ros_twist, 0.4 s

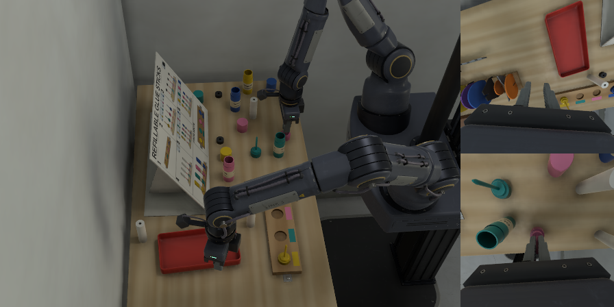R 346 -189 51, 0 0 -100, 2 -100 0, 5. L 591 349 182, 0 -1 -100, -34 -94 1, 26. Base. Camera 636 1059 1430, -6 -64 -77, -100 7 1

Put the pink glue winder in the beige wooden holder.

right_twist: {linear: {x: 0.007, y: 0.031, z: 0.158}, angular: {x: 0.00, y: 0.00, z: 0.01}}
right_gripper: {position: 0.000}
left_twist: {linear: {x: 0.000, y: 0.000, z: 0.000}, angular: {x: 0.00, y: 0.00, z: 0.00}}
left_gripper: {position: 0.026}
cmd_vel: {linear: {x: 0.000, y: 0.000}, angular: {z: 0.000}}
